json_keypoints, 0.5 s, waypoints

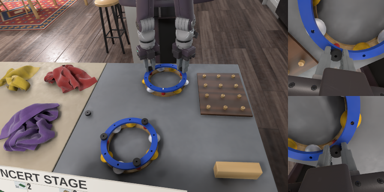R 264 -73 50, 0 0 -100, 45 -89 0, 23. L 268 83 50, 0 0 -100, -71 -71 0, 23. Base. Camera 976 57 592, -68 -17 -71, -14 98 -10
{"right": {"points": [264.8, -72.8, 170.1, 254.7, -53.5, 50.1, 274.3, -92.0, 50.1]}, "left": {"points": [267.6, 83.6, 170.0, 252.6, 68.1, 50.0, 283.0, 98.5, 50.0]}, "base": [0.0, 0.0, 0.000]}

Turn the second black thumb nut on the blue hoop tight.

{"right": {"points": [264.0, -73.1, 170.4, 271.9, -58.6, 50.5, 256.8, -87.5, 50.4]}, "left": {"points": [268.2, 83.6, 170.3, 251.5, 86.1, 50.3, 284.4, 80.5, 50.3]}}
